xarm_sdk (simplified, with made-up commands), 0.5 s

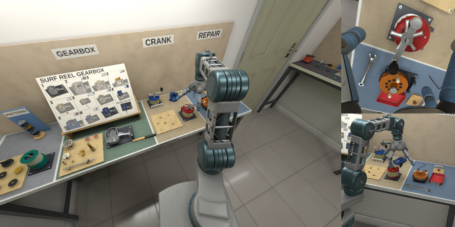R 614 -82 147, 5 -5 -100, 99 -13 5, 144, tips 0 -80 157, 124 0 138, 0 82 158, -124 0 138. Camera 20 154 667, 68 -8 -72, -11 -99 0
arm.set_servo_cartesian([614.3, -82.3, 147.3, 176.8, 2.5, 82.1])
arm.set_gripper_position(761)
arm.move_thumb(0.0, -80.4, 157.1)
arm.move_index(124.1, 0.0, 138.1)
arm.move_middle(0.0, 82.2, 157.7)
arm.move_ring(-123.8, 0.0, 138.3)

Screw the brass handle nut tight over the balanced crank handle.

arm.set_servo_cartesian([599.3, -26.8, 150.9, 177.8, 2.5, 95.8])
arm.set_gripper_position(526)
arm.move_thumb(0.0, -56.0, 157.3)
arm.move_index(123.6, 0.0, 138.6)
arm.move_middle(0.0, 59.4, 157.3)
arm.move_ring(-123.7, 0.0, 138.0)
